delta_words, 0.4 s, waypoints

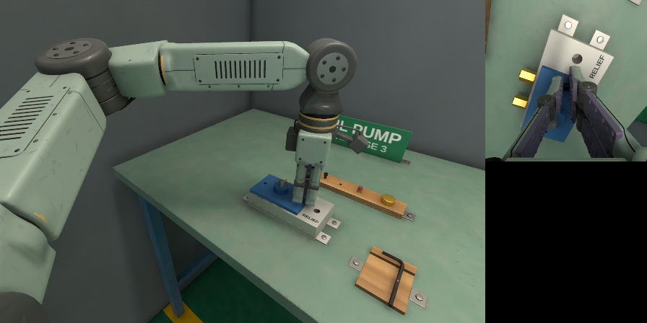R 125 309 381, 0 100 0, -31 0 -95, 8. Camera 373, 0 52 85, 100 1 0

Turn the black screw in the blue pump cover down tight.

R left 2 near 3 cw 35 close 8
